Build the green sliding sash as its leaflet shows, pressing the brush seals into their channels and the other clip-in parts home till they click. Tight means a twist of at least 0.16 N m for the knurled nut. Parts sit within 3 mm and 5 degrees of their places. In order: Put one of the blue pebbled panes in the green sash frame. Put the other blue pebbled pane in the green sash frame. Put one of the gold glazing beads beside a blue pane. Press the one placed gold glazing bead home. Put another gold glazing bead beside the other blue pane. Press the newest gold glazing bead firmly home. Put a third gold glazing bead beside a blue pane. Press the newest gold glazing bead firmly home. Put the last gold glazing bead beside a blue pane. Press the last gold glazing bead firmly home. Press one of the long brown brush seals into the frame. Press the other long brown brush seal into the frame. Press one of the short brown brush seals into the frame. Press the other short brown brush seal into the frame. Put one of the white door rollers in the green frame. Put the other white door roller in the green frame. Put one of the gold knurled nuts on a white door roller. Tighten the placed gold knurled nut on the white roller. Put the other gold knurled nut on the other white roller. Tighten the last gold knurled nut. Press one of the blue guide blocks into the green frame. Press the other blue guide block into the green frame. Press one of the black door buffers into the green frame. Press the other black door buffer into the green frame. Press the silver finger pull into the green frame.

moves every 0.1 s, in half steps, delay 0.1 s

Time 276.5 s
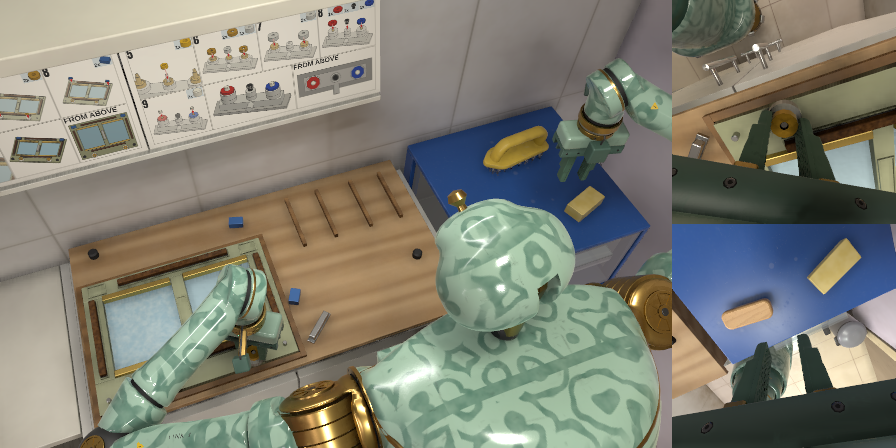C554 R609722438500600500599500510028e669686401 L461761369499600501403499524026e419723312

L500500500500494500500
hold
hold
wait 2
L501500498500508500500
L501500498500518500500
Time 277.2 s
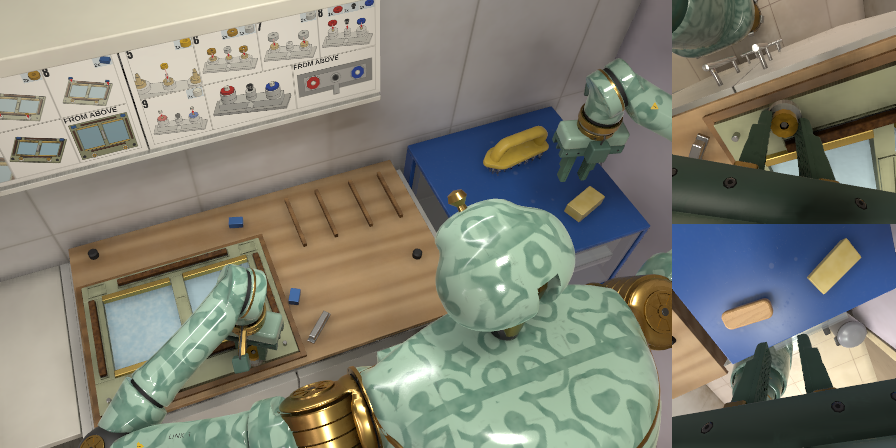C554 R609722438500600500599500510028e669686401 L461761369499600501403499523025e419723312

L500500500500526500500
L500500500500492500500
hold
hold
hold
